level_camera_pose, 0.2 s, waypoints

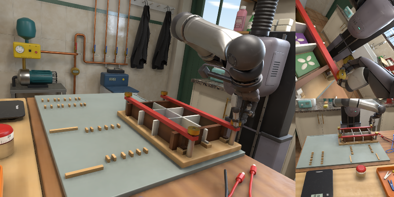R 255 165 490, 0 100 0, 69 0 72, 17, tips 9 26 104, 21 56 105, 5 54 104, -8 36 47. Base. Camera 261, 3 25 97, 99 -12 0
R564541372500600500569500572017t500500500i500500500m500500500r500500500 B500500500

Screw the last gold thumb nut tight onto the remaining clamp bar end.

R563541373500600500587500549002t513522491i497485495m500490496
